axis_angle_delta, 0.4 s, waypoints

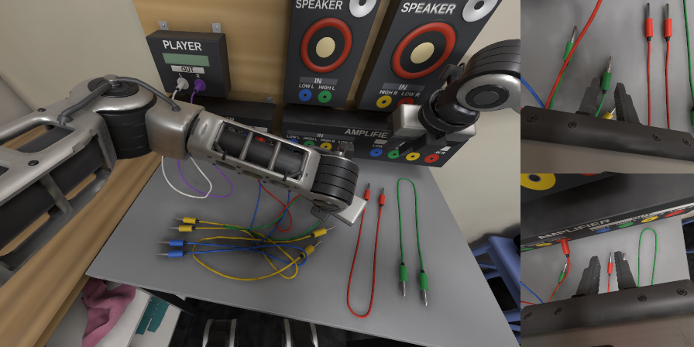R 448 -297 946, 41 -7 -91, -17 -99 0, 23. L 366 -161 843, 36 -30 -88, -65 -76 0, 24. Base. Head 0 49. Camera 118 0 1243, 66 0 -75, 0 -100 0

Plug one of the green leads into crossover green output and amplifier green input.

right position: 0.0 0.0 0.0
left position: 0.7 -0.4 -2.9
base: 0.0 0.0 0.0
